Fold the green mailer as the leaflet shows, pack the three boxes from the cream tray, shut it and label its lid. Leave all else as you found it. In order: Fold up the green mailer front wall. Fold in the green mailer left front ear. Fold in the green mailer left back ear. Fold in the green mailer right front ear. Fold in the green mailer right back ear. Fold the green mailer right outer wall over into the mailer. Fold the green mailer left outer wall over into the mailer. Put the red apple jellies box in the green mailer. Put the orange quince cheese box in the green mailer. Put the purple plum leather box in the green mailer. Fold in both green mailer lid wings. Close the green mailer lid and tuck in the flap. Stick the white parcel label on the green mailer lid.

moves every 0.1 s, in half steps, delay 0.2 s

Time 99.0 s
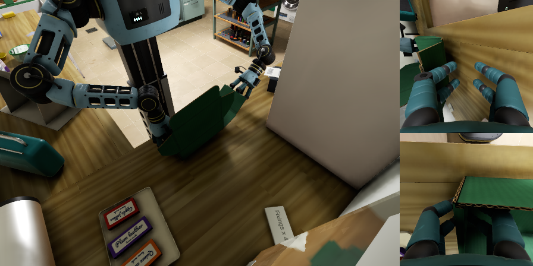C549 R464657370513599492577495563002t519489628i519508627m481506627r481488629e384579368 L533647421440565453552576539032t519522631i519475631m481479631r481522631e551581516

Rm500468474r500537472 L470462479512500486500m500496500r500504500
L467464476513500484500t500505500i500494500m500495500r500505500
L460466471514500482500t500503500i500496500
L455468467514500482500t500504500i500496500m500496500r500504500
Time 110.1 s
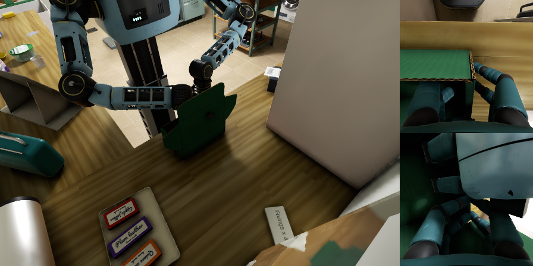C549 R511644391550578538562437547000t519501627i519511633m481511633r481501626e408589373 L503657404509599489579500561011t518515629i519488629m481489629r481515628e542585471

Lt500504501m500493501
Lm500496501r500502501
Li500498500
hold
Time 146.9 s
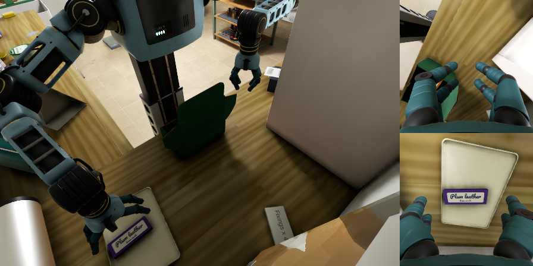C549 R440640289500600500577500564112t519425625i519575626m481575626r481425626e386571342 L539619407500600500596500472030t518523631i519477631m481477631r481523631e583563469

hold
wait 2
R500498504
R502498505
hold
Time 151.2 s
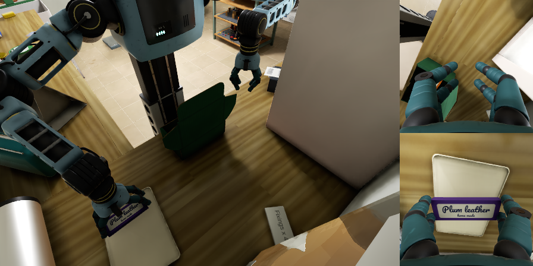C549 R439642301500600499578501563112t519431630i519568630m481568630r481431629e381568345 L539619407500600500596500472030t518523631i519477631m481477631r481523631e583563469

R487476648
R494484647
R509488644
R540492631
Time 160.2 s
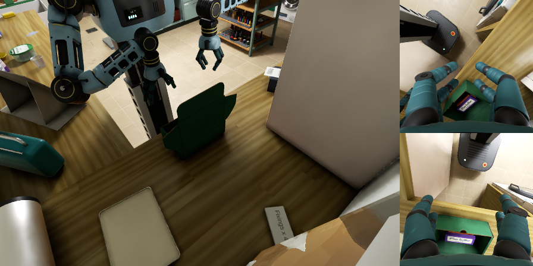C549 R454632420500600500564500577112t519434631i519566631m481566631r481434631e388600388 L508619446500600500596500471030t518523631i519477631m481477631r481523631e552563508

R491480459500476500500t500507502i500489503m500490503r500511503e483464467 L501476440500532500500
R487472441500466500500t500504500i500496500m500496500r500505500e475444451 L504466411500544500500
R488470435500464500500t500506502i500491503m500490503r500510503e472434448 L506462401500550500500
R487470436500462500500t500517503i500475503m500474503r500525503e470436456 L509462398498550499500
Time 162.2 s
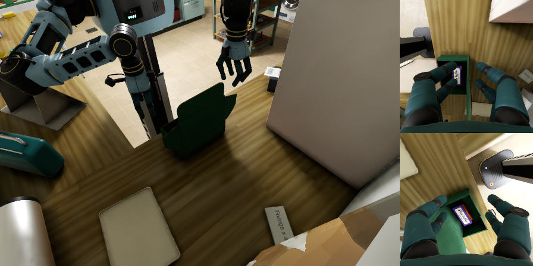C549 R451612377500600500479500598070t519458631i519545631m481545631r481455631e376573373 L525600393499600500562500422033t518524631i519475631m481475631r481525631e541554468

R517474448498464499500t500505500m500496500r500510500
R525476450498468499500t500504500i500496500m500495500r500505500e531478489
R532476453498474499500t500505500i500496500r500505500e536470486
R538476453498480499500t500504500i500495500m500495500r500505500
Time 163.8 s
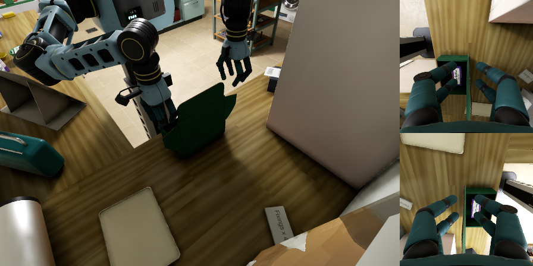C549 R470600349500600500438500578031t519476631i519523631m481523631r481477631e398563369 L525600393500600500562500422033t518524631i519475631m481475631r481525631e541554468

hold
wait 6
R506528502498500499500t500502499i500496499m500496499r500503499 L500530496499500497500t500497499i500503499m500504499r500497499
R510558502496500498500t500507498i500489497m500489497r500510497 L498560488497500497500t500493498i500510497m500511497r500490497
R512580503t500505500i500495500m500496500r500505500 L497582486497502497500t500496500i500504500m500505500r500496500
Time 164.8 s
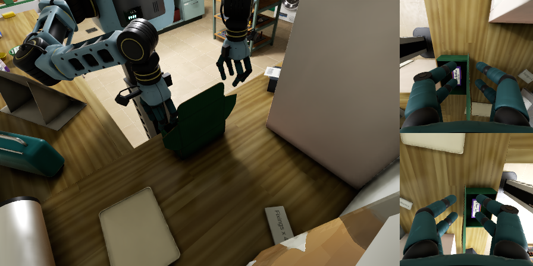C549 R470600349500600500438500578033t519475631i519525631m481525631r481475631e398563369 L526600393500600500562500422033t518524631i519475631m481475631r481525631e541554468

R508584501497502497500t500501500i500498500m500498500r500502500 L498584488497502497500t500497501i500503501m500503501r500497501
R504578502t500505499i500492498m500491498r500508498 L498578495t500497501i500501501m500501501r500498501
R501568503t500503501i500496501m500496501r500503501 L497570501t500496501i500503501m500504501r500497501
R498550504498500499500i500497501m500497501 L498552504t500495500i500504500m500505500r500496500
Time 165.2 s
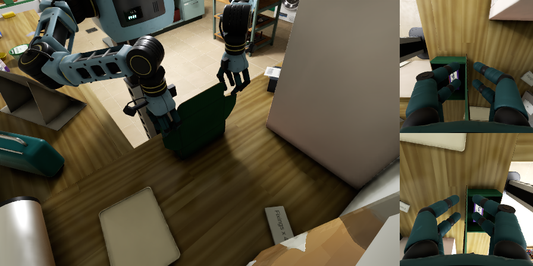C549 R472609349501600499438501578022t519480630i519518630m481518630r481481630e398567370 L525609391501600499562499421023t518520630i519481630m481482630r481519630e539558467

R498532504t500502501i500500501r500501502 L498532504t500497500i500504500r500496500
Rt500503499i500496499m500496499r500503499 L501516503t500496498i500505498m500505498r500495498
Rt500508497i500488496m500487496r500512496 Lt500492497i500511496m500511496r500489496
Rt500503499i500496499m500495499r500504499 Lt500501500i500501500m500499500r500499500
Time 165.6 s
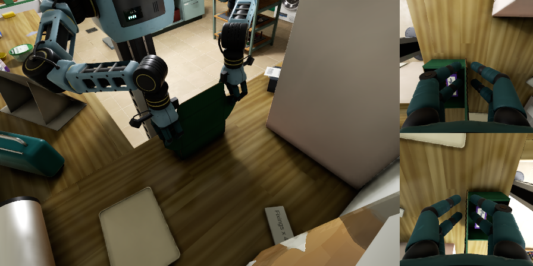C549 R472620348501600498438502579015t519483631i519515631m481514631r481484631e397570370 L525621390502600498562498421014t518515631i519484631m481485631r481516631e539562467

Rt500506498i500492497m500492497r500509497 Lt500499502i500501502m500500502r500499502
Rt500508497i500488494m500488494r500513494 L498498504t500501501i500498501m500499501r500502501
Rt500511495i500484491m500483490r500518491 Lt500494497i500508497m500509496r500492497
Ri500485492r500517491 Lt500499499i500499500m500500501r500501500
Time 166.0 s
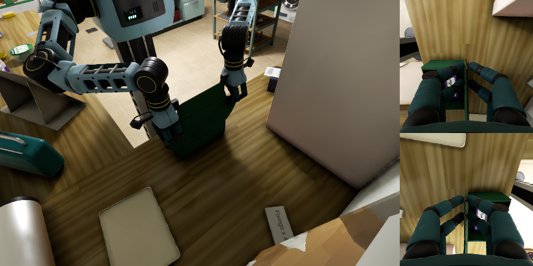C549 R472621348501600498438503579002t519489629i519508629m481508629r481491629e397571371 L526622390502600498562497421007t518512631i519489630m481489630r481511630e539563467

R498498504 Lt500496499i500506498m500506498r500494498
Lt500491497i500513495m500513494r500487494
Lt500486494i500520490m500520489r500480490
R498498504500504500500 L498498504500494500500
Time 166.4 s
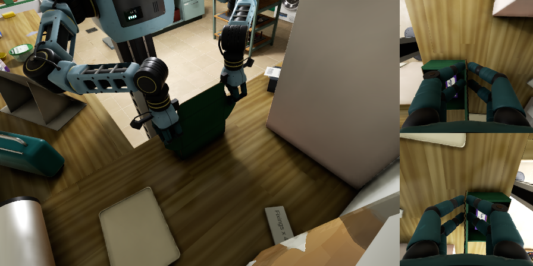C549 R472621348501600498438503579000t519492628i519506628m481506628r481492629e397571371 L525622390502600498562497421002t518509630i519491629m481492630r481509629e539563467

R498498506500514500500 L496498505500486500500
R496498509500526500500 L494498509500474500500
R492498514501538498500 L490498513497462501500
R491500518501544498500 L488498514497454501500
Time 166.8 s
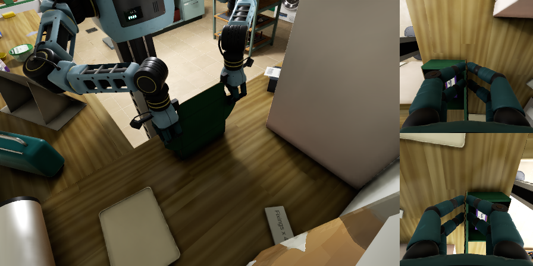C549 R472621349501600498440502580000t519492628i519506628m481506628r481492629e397571371 L525622390502600498564498423000t518507629i519493629m481493629r481507629e539563467

R490500520501548498500 L485500516497452501500
R492500519500550500500 L484500513499450502500
R494498519500550500500 L485500511499450502500
R496500520503550499500 L484498508499450502500
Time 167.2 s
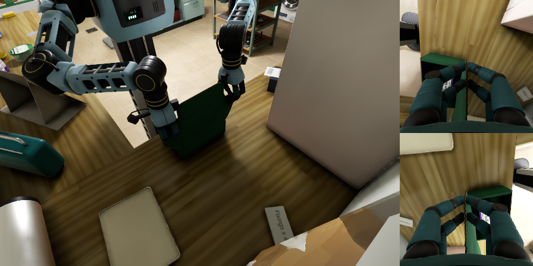C549 R471621350502600498456503590000t519492628i519505628m481506628r481492629e395572371 L524622392502600498577497437000t518507629i519493629m481493629r481507629e539563468

R496500520503550499500 L484498508499450502500
R499500519503550499500 L483500506499450502500
R499500519501550498500 L483500506499450502500
R501500520501550498500 L483500506497450501500
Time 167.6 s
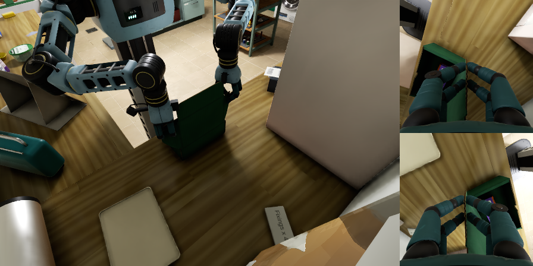C549 R470621353502600498487502599000t519491628i519505628m481506628r481493628e394573371 L521622393502600498593497463000t518507629i519494629m481493629r481507629e540564469

R503500520501550498500 L483500504497450501500
R503500519501550498500 L481500503497448501500
R505500519501550498500 L482500501499448502500
R507500520501550498500 L483498500499450502500
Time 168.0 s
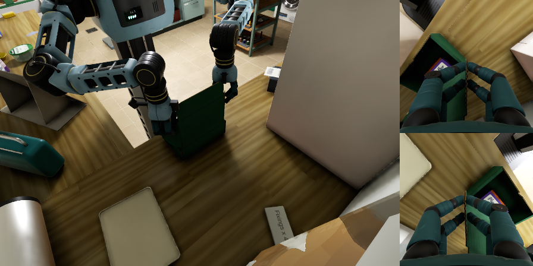C549 R470622356502600498515502599000t519491628i519505628m481506628r481493628e394574372 L519622394502600498600498491000t518507629i519494629m481493629r481507629e539565469

R508500518501550498500 L483498500499450502500
R508498518503550499500 L484498498497450501500
R508498516501550498500 L484498498497450501500
R510498517501550498500 L484498496497450501500
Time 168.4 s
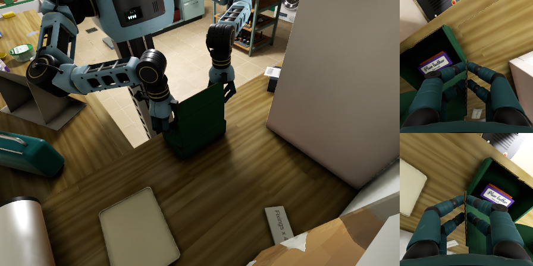C549 R471622358502600498539502592000t519491628i519505628m481506628r481493629e395576372 L516622394502600499599498516000t518507629i519493629m481493629r481507629e538566468

R510498517501550498500 L484498496499450502500
R511498515501550498500 L483498493499450502500
R511500515501550498500 L483498493497450501500
R514500514501550498500 L484500491497450501500
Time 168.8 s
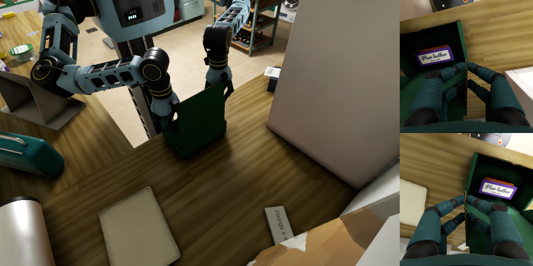C549 R472622361502600498566501576000t519491628i519505628m481506628r481493628e396577373 L513622393502600498589499546000t518507629i519493629m481493629r481507629e537567467

R514498514501550498500 L486498492497450501500
R511498511501540498500 L490498494499460502500
R506498507500526500500 L493498497500474500500
hold
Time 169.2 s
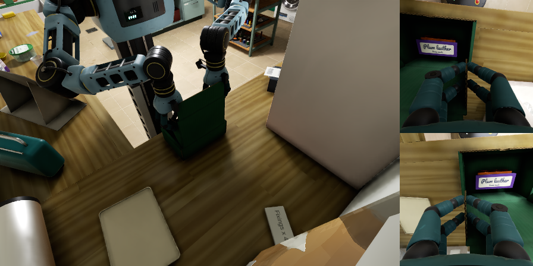C549 R474622363502600498584500554000t519491628i519505628m481506628r481493629e398579374 L511622391501600498572500569000t518507629i519493629m481493629r481507629e535568465

R500498504500504500500
hold
hold
hold
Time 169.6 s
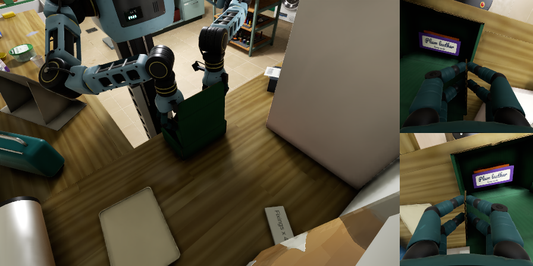C549 R475622363501600498590500544000t519491628i519505628m481506628r481493628e399579374 L510622391502600499564500577000t518507629i519493629m481493629r481507629e534568464

R497498501500490500500t500511494i500483490m500480488r500520488 L500498504498510499500t500491495i500513493m500514492r500487493
R494496500500482500500m500481489r500519489 L503496508500520500500t500497499i500505498m500505498r500496498
R492496499500474500500t500504498i500494497m500493497r500507497 L505496509500526500500t500501500i500499500m500499500r500501500
R492494499498472499500t500498500i500501500m500501500r500498500 L504494510500528500500t500501500i500499500
R490494498498470499500i500502500m500502500r500498500 L506494511500530500500t500503500i500497500m500497500r500502500
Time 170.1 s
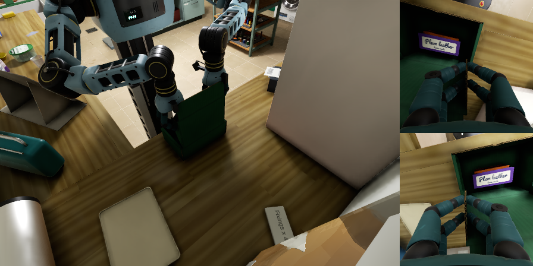C549 R475622363501600498589500546000t519492628i519505628m481506628r481493628e399579374 L510622391502600498566500575000t518507629i519493629m481493629r481507629e535568464

R490494498500470500500i500501500m500501500 L506494511500530500500t500500499i500500499m500500499r500500499
R490492498499468502500t500498500i500503500m500502500r500498500 L507494509500532500500t500505500i500495500m500494500r500505500
R491490496499466502500t500497500i500504500m500504500r500497500 L507492509501534498500t500508501i500493501m500492501r500507501
R490486494499462502500t500497500r500497500 L511486511501538498500t500510501i500492502m500492501r500508501
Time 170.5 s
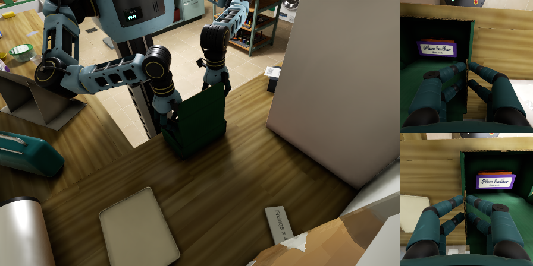C549 R474621362502600498579500561002t519489628i519507628m481508629r481490629e397578373 L512621392501600498578500562004t518511630i519491629m481491630r481510629e536568466

R488480493499458502500t500495501i500506501m500506501r500495501 L513480512501542498500t500509500i500492501m500493501r500507501
R486474492499456502500t500493502i500507502m500507501r500494501 L513474512500544500500t500507500i500494501m500495501r500505501
R487472490497454501500t500491502i500509502m500508501r500493501 L513472512500546500500i500495501m500496501r500504501
R487470490500454500500i500507502m500506501r500494501 L514470512501546498500t500499501
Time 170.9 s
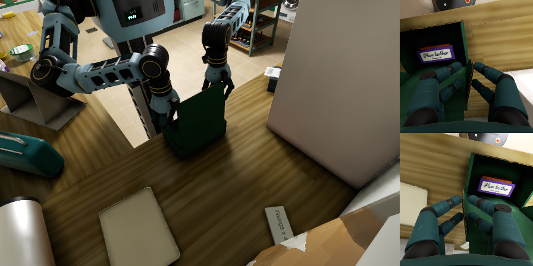C549 R472620361502600498567500574009t519485629i519510628m481512629r481487629e396577373 L513620393502600498588499547019t518520631i519484630m481484630r481516630e537566467

R487470490500454500500t500497500i500506501m500505501r500495501 L516468513501546498500i500497500m500497500r500503500
R486466488500454500500t500501500i500504501 L516466513501546498500t500498500r500502500
R485466490499454502500i500503501m500503501r500497501 L516466513501546498500i500498500m500498500r500502500
R486464488497454501500t500501500 L516466515503546499500
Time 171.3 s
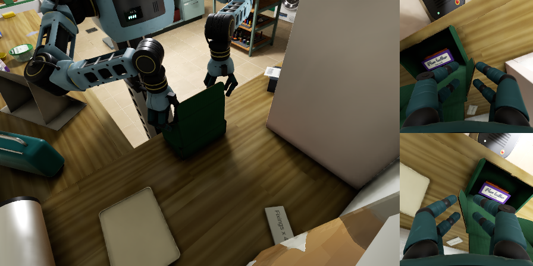C549 R470615359502600498543501590027t519476631i519520630m481520630r481480630e394574371 L516615395502600498598499520028t518523631i519479631m481479631r481521631e539564468

R485464490497456501500 L516466515503544499500t500501500
R490474494499468502500i500501500 L511474511500532500500
R493484497500482500500 L506484507500518500500
hold
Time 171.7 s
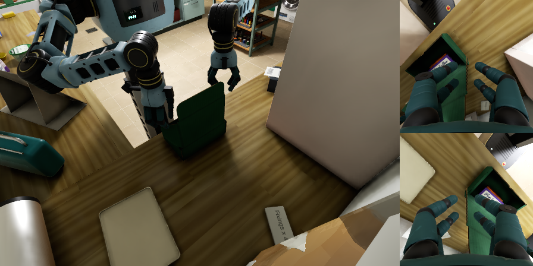C549 R468610357502600498521502598028t519477631i519522631m481522631r481477631e393570370 L518610396502600498600498497029t518522631i519477631m481478631r481523631e541561470

R499498502500498500500
hold
hold
hold
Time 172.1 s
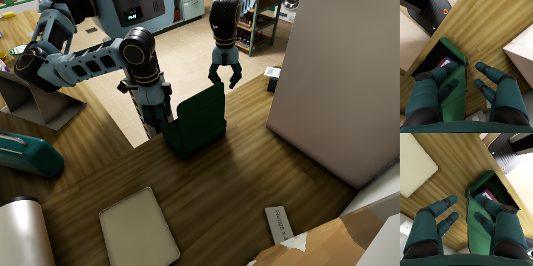C549 R467607356502600498510502599029t519477631i519523631m481522631r481477631e392569370 L519607397502600498599498486030t518523631i519477631m481478631r481523631e542560471

R491500496500488494500 L510502508493512501500
R484502487502474486500 L519504512487526506500
R479504483502462479500 L524506514480538507500
R478506480503458476500 L526506515479542509500
R479506483503458476500 L524506514477544508500
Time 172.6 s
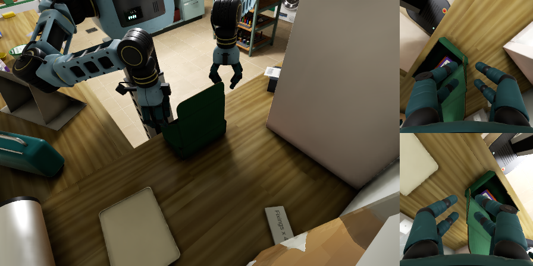C549 R466608355505600499505501600029t519477631i519523631m481522631r481477631e390570370 L520608397501600495598498481030t518523631i519477631m481478631r481523631e543560473

R482508482503458476500 L524506514479544509500
R483508482503458476500 L523508512479542509500
R485510483503458476500 L523510512478542511500
R484510485503458476500 L520510510477542510500
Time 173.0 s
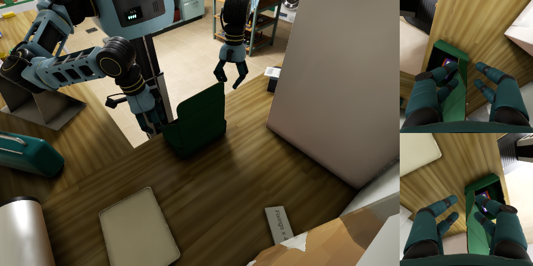C549 R464609352516599503484500599029t519477631i519523631m481522631r481477631e381570371 L524609399494599485592500461030t518523631i519477631m481478631r481523631e547562482

R486510486502458475500 L519510508477542510500
R487512488502458475500 L519512508477542508500
R489514489503460476500i500498500m500499500r500502500 L517512507477542508500t500499500i500501500m500502500r500499500
R493520491509466473500i500499500r500501500 L515516506476538512500m500501500
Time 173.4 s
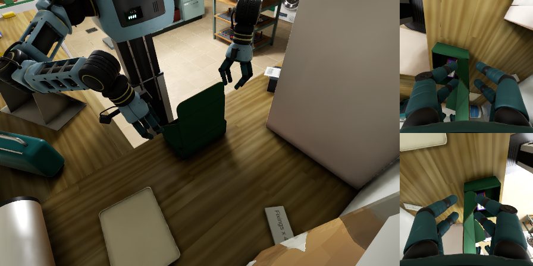C549 R461611349529595511458502591029t519477631i519523631m481522631r481477631e375571372 L528611400483595475578498438030t518523631i519477631m481478631r481523631e549565489

R499526493515474469500i500499500r500501500 L510522502475530518500
R503536497521484465500t500504499i500494498m500493498r500506498 L507532499472520525500t500496499i500506498m500506498r500494498
R506546500524492462500t500502500i500499500m500499500r500501500 L502544496472512532500t500499500i500501500m500501500r500499500
R507552503527496461500t500503499i500493498m500493498r500507498 L499550493470506536500t500497499i500505499m500506499r500494499
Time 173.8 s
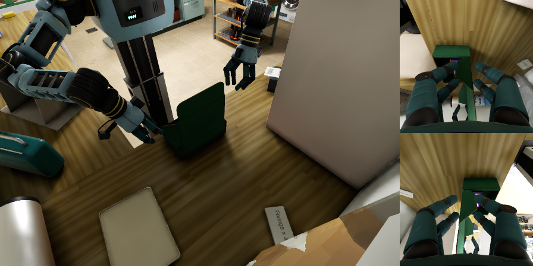C549 R460613348538590520443506582028t519477631i519522631m481522631r481478631e372573374 L530613400472591469565494424029t518522631i519478631m481479631r481522631e550568495

R511552505528498462500t500505499i500491498m500492498r500509498 L495554491470504537500t500501501i500498501m500498501r500501501
R515548510528498464500t500503499i500494498m500494498r500506498 L491550490470502537500
R524542516524498467500t500498501i500504501m500504501r500496501 L486548488473502534500t500503501i500495501m500494501r500505501
R528534527519498473500t500494502i500510502m500510502r500490502 L474538483477502530500
